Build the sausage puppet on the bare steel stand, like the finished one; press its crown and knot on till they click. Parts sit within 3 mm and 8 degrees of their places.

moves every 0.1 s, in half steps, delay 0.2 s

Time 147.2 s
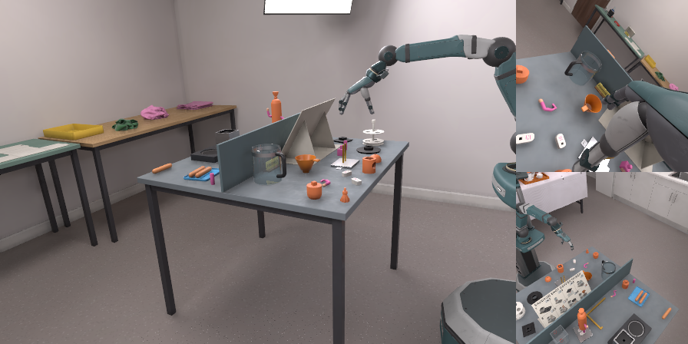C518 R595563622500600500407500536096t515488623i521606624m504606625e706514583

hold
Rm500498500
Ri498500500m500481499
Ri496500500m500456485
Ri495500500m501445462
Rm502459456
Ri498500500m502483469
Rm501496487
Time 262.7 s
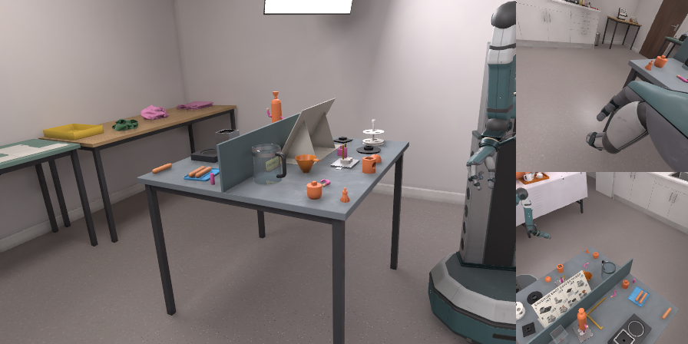C518 R684621543506589455401501488014t515527624i515567626m506544574e703487568

B574498478
B574498479
B574499480
B574499479
B573498478
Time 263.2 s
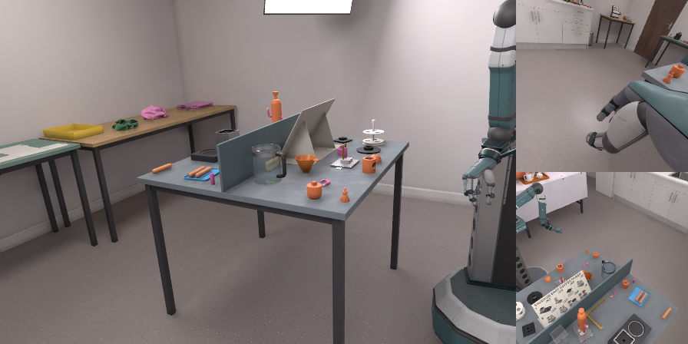C518 R663621512502589455400501496014t515527624i515567626m506544574e685487536

B572498477
B572498480
B571499481
B569499481
B567499480
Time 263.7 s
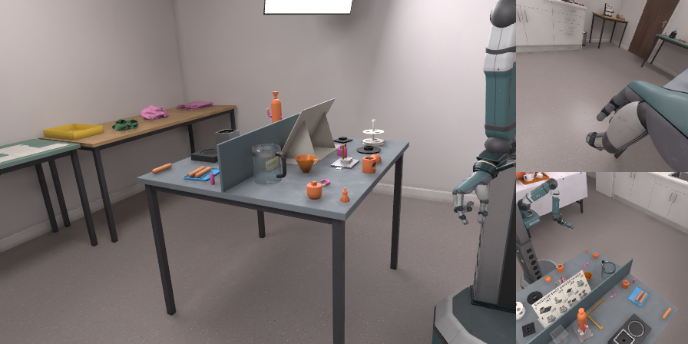C518 R640621483498589455400501505014t515527624i515567626m506544574e664487505

B565499480
B563499482
B560499483
B556499483
B553499484
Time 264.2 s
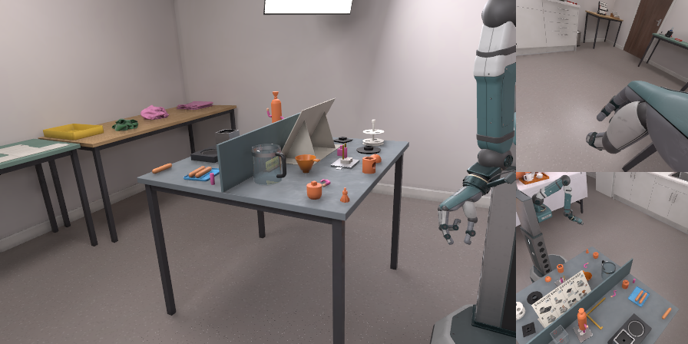C518 R617621457495589455401501512014t515527624i515567626m506544574e642487478

B551499486
B547499487
B543499488
B539499489
B535499491
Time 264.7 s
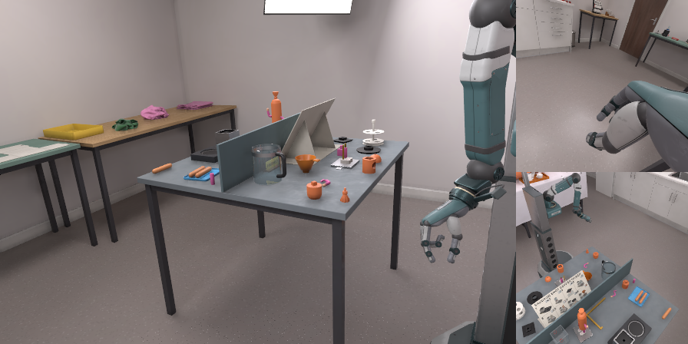C518 R598621439493589456402501518014t515527624i515567626m506544574e624487458

B531499492
B527499493
B522500495
B518500497
B513500496
